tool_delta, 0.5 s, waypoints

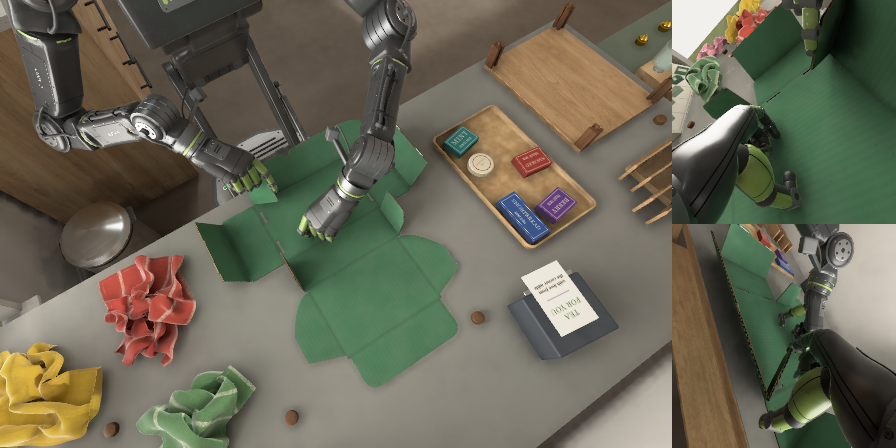R -225 681 385, 15 97 -21, 95 -20 -24, 62, tips 15 -4 124, 15 102 124, 6 44 74, -10 40 66, -21 39 60. L -66 741 314, 0 100 -1, 83 0 55, 30, tips 16 -16 107, 16 -78 108, 6 -43 74, -10 -40 66, -21 -39 60. Base. Camera 741, -6 92 39, 100 6 0

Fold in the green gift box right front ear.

R508491500504496519495t500503500i500494501m500500500r500500500l500500499 L504503513499501500504t502503501i499497502m500500500r500500499l500500500 B500500500
